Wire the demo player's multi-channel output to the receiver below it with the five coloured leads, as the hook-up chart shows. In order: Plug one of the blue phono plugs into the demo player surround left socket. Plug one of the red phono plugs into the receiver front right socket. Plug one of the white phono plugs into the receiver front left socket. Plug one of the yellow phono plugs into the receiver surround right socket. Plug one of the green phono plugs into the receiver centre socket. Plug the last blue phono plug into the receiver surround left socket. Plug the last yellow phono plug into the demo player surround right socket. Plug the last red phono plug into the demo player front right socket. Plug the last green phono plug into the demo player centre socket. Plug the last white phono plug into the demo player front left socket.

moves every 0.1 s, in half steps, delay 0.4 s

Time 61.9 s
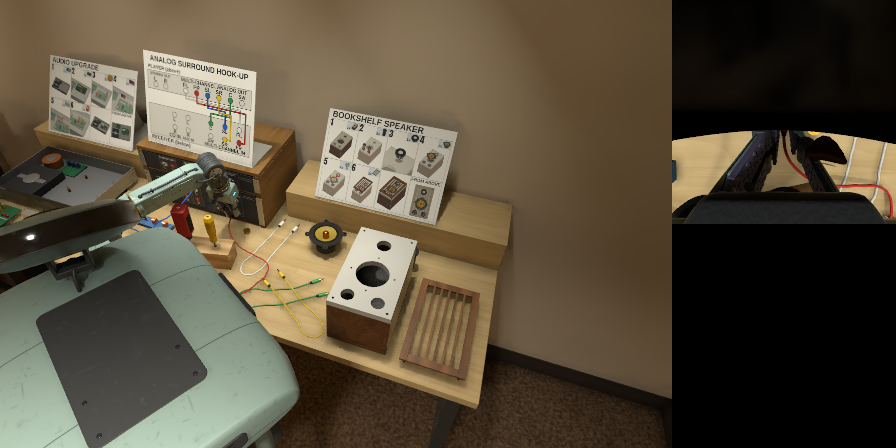C543 R413762547510596526594500465013e340716471

hold
R499476494
R498450484e497466494
R507426471
R524420459498502500500
R558434445498506500500
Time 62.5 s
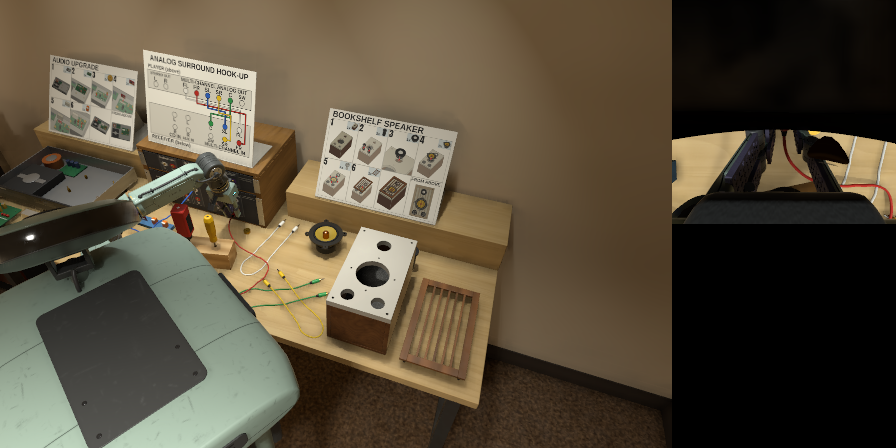C543 R412762547510596526594500465022e340716471

R590458438498508502504e544470513
R611478446501512506500e569468521
R617486463503514512500
R616500493506516515500
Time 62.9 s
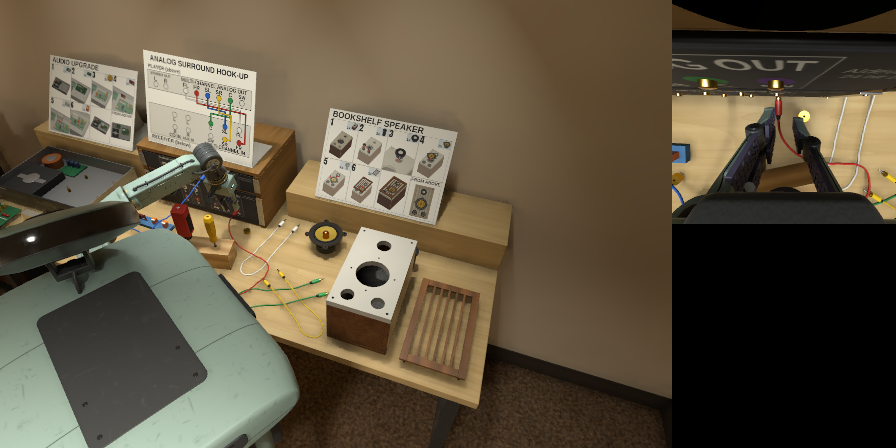C543 R414749541510596526594500465022e340709469

R607514522508516515500
R576532552507512511500e596508516
R542544570505506506500e570520510
R517542566e545522507
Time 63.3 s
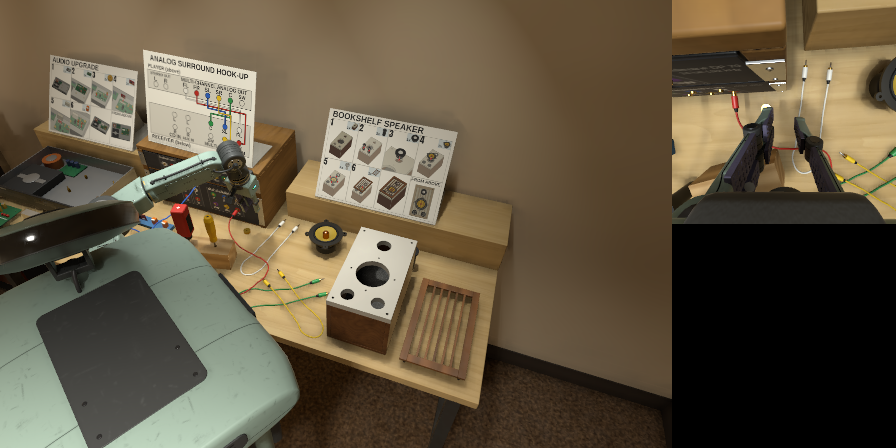C543 R436742531507596525590504457026e354702474

R510534551
R503518530
hold
hold
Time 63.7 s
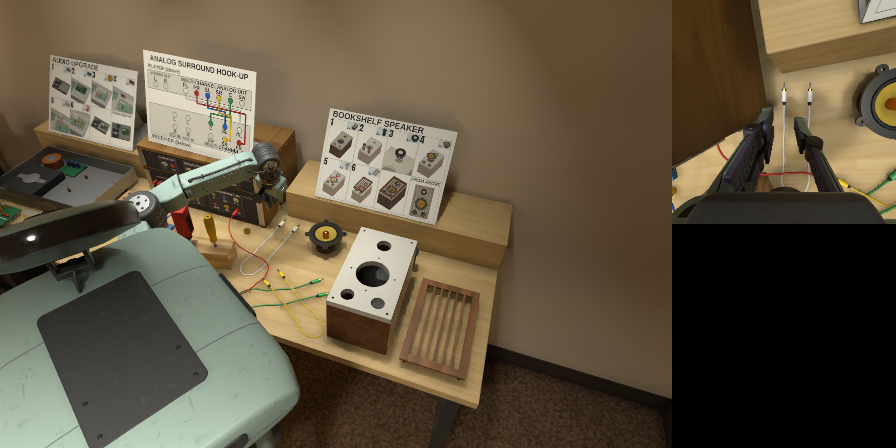C543 R453748540501596528586514450026e375704478

hold
hold
Re502476496
Re501452488
